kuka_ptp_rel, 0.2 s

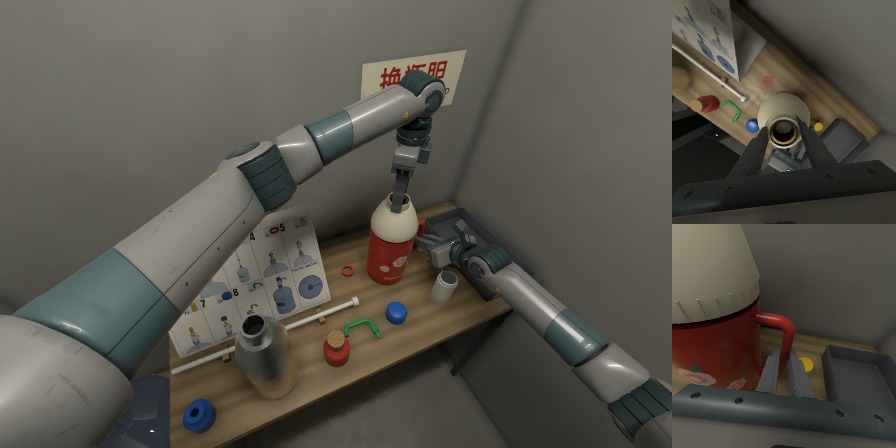R joints 31 35 -44 91 -139 33 5, 755 -177 105, 72 46 -52, 54 -84 0, 15. L joints 80 -4 -67 58 -112 103 134, 700 -87 299, 0 0 -100, 97 -23 0, 56. Torso joints 888. Base. Camera 138 7 765, 70 8 -71, 12 -99 0

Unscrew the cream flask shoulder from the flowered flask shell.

R: GRIP(0.0)
L: PTP_REL {A1 0.33, A2 0.03, A3 0.11, A4 0.28, A5 0.26, A6 0.36, A7 0.96}
L: GRIP(46.5)
